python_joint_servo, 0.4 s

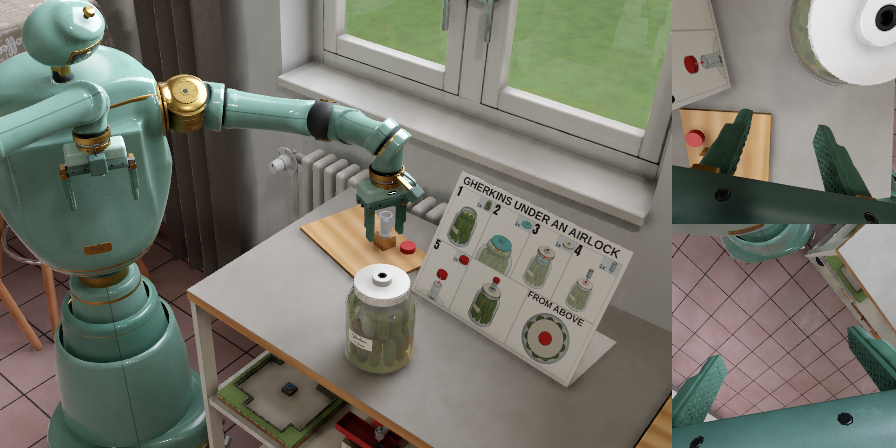R joints 117 5 -78 116 -106 115 -105, 283 33 323, 0 0 -100, 0 100 0, 110. L joints 65 73 -36 79 128 -137 -124, 457 567 233, 2 1 -100, 8 -100 -1, 56. Torso joints 299. Base. Camera 1674 23 1177, -77 28 -57, 34 94 0
right.servo_j([2.035, 0.088, -1.360, 2.017, -1.857, 2.014, -1.834])
right.gripper.move(0.110)
left.servo_j([1.133, 1.275, -0.637, 1.383, 2.227, -2.390, -2.170])
left.gripper.move(0.056)
torso.move(0.299)
base.move(0.000, 0.000, 0.000)

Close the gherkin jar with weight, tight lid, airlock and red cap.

left.servo_j([0.838, 1.672, -0.679, 1.565, 2.257, -1.914, -2.252])
